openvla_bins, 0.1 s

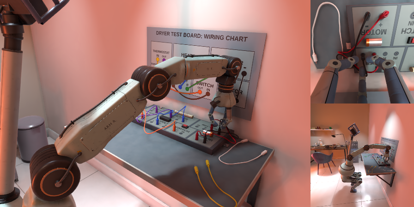R 280 87 963, -1 93 36, -30 -35 89, 23, tips 0 -19 147, 16 10 147, -18 11 147. Base. Camera 505, 1 -93 -36

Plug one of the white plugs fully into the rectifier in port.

128 117 124 129 133 129 39 128 128 128 128 128 128 129 127 128 128 128 128
